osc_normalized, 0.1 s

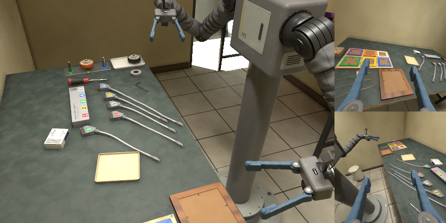R 370 -235 274, 21 88 -42, 98 -21 5, 124. L 408 559 193, 92 -29 -25, -28 -96 8, 124. Camera 780 941 776, -27 -76 -59, -95 33 1

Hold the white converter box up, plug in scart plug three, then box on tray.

[0.000, 0.000, 0.000, 0.000, 0.000, 0.000, -1.00, 0.119, -0.114, 0.004, -0.081, -0.067, -0.043, -1.00]
